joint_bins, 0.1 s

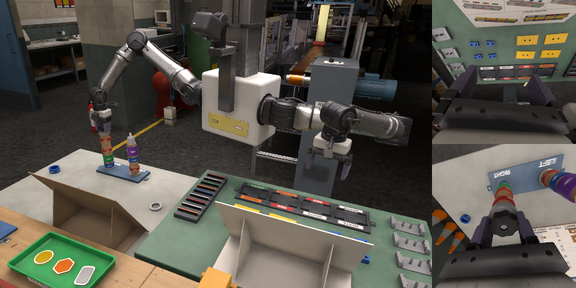R joints -4 125 -44 105 -53 41 152, 292 -640 256, 1 0 -100, -21 98 0, 47. L joints 94 106 -70 133 105 -108 29, 250 480 405, 0 0 -100, 0 -100 0, 94. Torso joints 386. Base. Camera 1082 669 865, -72 -53 -44, -60 80 2

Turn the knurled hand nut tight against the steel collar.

128 128 128 128 128 128 128 154 128 128 128 128 128 128 128 255 128 128 128 128
